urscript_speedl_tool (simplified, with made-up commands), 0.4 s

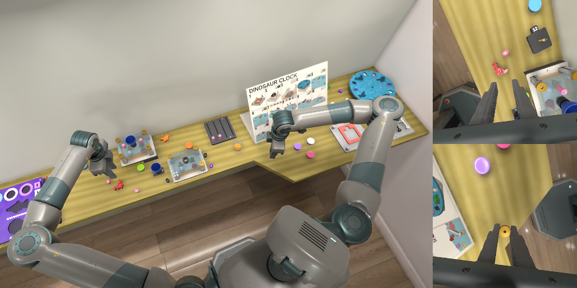R 219 1116 540, 0 100 0, -9 0 -100, 22. L -457 1052 433, 0 100 0, -16 0 99, 31. Base. Camera 2041, -3 88 47, 100 3 0

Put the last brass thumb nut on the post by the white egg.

right: speedl(in_tool([-0.201, 0.046, -0.038, 0.00, 0.01, -0.71]), a=5)
right: rq_move(255)
left: speedl(in_tool([0.002, 0.001, 0.001, 0.00, 0.00, 0.00]), a=5)
left: rq_move(193)
set_base([0.000, 0.000, 0.000])
